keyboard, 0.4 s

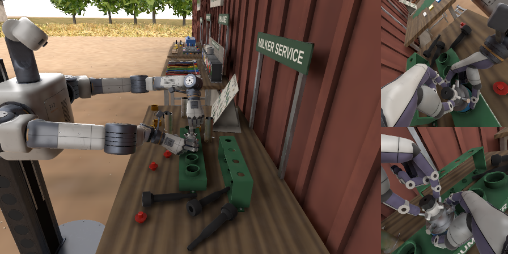R 7 557 984, 66 46 59, 67 0 -75, 65, tips 16 7 124, 24 87 126, 7 88 126, -10 43 56, -22 42 51. L 11 486 987, 0 100 2, -7 -2 100, 19, tips 16 -23 124, 15 -70 126, 7 -44 63, -10 -42 56, -22 -41 51. Base. Camera 641, 1 43 90, 100 -1 0

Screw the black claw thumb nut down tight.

R> x15 L> q40 z4 thumb 0 1 0 index 0 -1 0 middle 0 1 8 ring 0 2 6 little 1 1 5
